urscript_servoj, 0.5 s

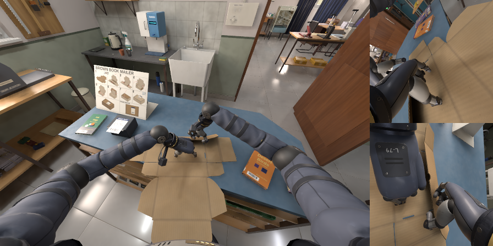R joints 55 25 -61 92 56 -87 6, 521 -77 47, -24 -28 -93, 61 70 -37, 27, tips 15 17 107, 17 75 104, 7 43 75, -10 40 66, -21 39 60. L joints 45 29 -64 105 63 -62 -31, 450 -7 16, 15 -1 -99, 0 100 -1, 57, tips 14 3 124, 15 -93 126, 6 -44 66, -10 -42 58, -21 -40 53. Torso joints 726. Base. Head 0 46. Camera 128 0 589, 70 0 -72, 0 -100 0
servoj([0.9672, 0.4300, -1.0588, 1.6005, 0.9850, -1.5196, 0.1081]) # right
rq_move(182) # right
set_thumb([0.015, 0.017, 0.107]) # right
set_index([0.017, 0.075, 0.104]) # right
set_middle([0.007, 0.043, 0.075]) # right
set_ring([-0.010, 0.040, 0.066]) # right
set_little([-0.021, 0.039, 0.060]) # right
servoj([0.7801, 0.5036, -1.1139, 1.8302, 1.1034, -1.0859, -0.5424]) # left
rq_move(104) # left
set_thumb([0.014, 0.003, 0.124]) # left
set_index([0.015, -0.093, 0.126]) # left
set_middle([0.006, -0.044, 0.066]) # left
set_ring([-0.010, -0.042, 0.058]) # left
set_little([-0.021, -0.040, 0.053]) # left
set_torso([0.726])
set_base([0.000, 0.000, 0.0000])
set_head([-0.0008, 0.8001])

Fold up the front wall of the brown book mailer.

servoj([0.9610, 0.4257, -1.0685, 1.5898, 0.9919, -1.5217, 0.0956]) # right
rq_move(181) # right
set_index([0.016, 0.077, 0.110]) # right
set_middle([0.006, 0.044, 0.075]) # right
set_ring([-0.011, 0.040, 0.066]) # right
servoj([0.7679, 0.5012, -1.1213, 1.8000, 1.1040, -1.0721, -0.5631]) # left
rq_move(110) # left
set_thumb([0.015, 0.000, 0.125]) # left
set_index([0.015, -0.094, 0.126]) # left
set_middle([0.006, -0.044, 0.071]) # left
set_ring([-0.010, -0.040, 0.063]) # left
set_little([-0.021, -0.039, 0.056]) # left
set_torso([0.725])
